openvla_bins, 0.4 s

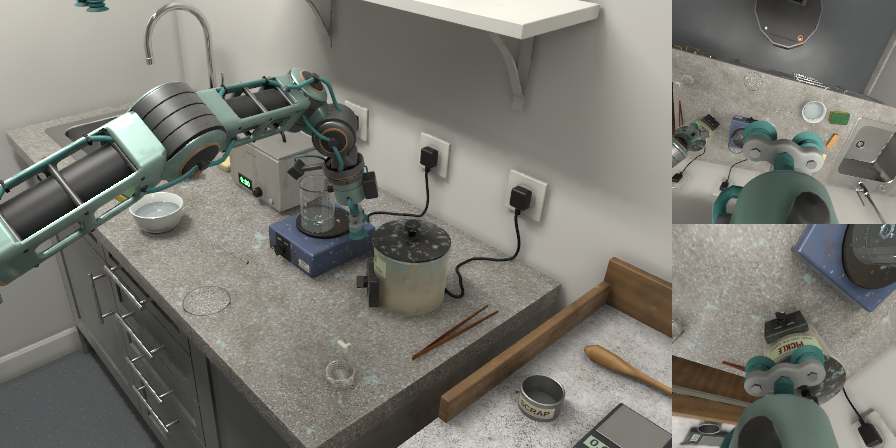R 39 4 1097, 22 80 55, 4 -57 82, 40. L -372 -330 951, 0 85 52, -64 -40 66, 40. Camera 735, 0 -85 -52

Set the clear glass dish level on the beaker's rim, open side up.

56 148 131 149 148 149 255 128 128 128 128 128 128 255
